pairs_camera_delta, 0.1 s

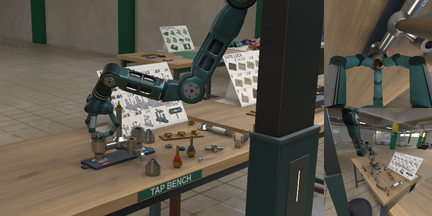R -219 105 1709, -2 97 24, 70 19 -69, 24, tips 0 -20 136, 18 10 137, -17 10 136. Base. Camera 1465, 1 -97 -24

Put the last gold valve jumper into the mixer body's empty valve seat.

position x=-1 y=-6 z=-1 rotation rx=+0.0 ry=+0.5 rz=+0.1 grip=-1 thumb thumb_x=+0 thumb_y=+1 thumb_z=+0 index index_x=+0 index_y=+0 index_z=-1 middle middle_x=+0 middle_y=+0 middle_z=+0 | base forward=+0 left=+0 turn_left=+0.0
